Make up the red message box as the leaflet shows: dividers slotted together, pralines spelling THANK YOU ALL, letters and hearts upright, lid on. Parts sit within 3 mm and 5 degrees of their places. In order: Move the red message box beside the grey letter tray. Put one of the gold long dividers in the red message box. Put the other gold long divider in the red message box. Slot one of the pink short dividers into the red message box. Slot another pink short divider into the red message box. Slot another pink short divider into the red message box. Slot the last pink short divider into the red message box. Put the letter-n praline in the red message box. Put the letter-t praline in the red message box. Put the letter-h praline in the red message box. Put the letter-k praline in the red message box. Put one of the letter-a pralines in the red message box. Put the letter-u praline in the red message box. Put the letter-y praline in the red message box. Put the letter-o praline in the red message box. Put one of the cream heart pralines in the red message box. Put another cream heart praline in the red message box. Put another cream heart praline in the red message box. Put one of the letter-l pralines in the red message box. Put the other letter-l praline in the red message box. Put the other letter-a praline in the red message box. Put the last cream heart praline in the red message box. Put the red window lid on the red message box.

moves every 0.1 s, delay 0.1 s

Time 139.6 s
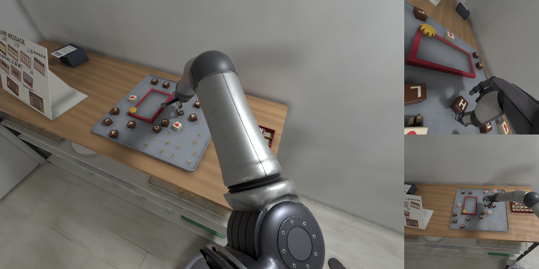C552 R477642399499600503466497594027t513512605i513567605m506537562r492534555e506551324 E454552

hold
R500505499t500505500i500495500
R501509499
R501510499i500495500
R500506499t500505500i500495500
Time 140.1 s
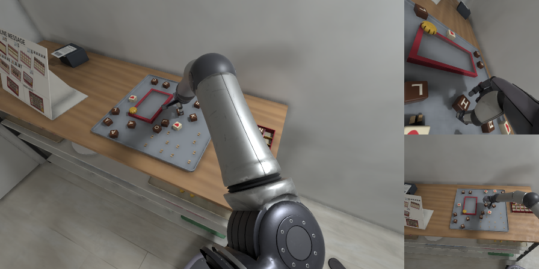C552 R477645399499600503466497594021t513516605i513563605m506537562r492534555e506553324 E454552

Rt500505500i500495500
Rt500505500i500495500
Rt500506500i500495500
Rt500502499i500498499
R500498499t500506498i501495498m500500498r500500499
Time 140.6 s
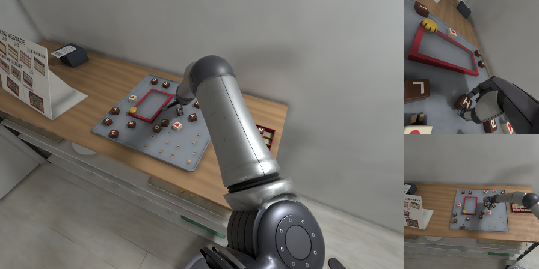C552 R477646399499600503466497594014t513520605i513558606m506537562r492534555e506554324 E454552

R500496499m500500497r500500498
R500492499i500494499r500500497
R500487499m500500497
R501478498r500500498
